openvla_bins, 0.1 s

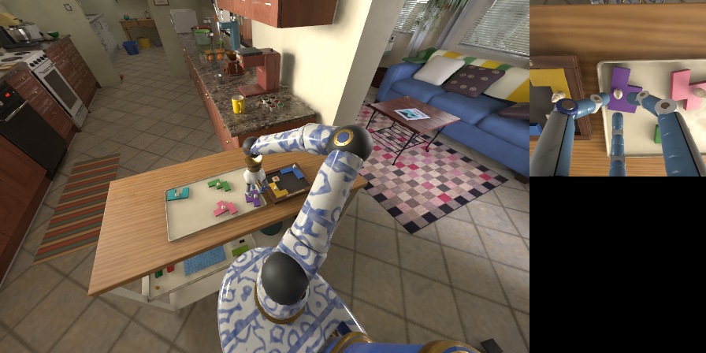R -43 66 814, 0 68 73, -99 -9 8, 29, tips 0 -22 146, 19 11 146, -20 11 146. Base. Camera 713, 0 -68 -74

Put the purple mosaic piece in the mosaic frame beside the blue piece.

128 132 133 128 129 129 52 128 128 128 128 128 128 128 128 128 128 128 128
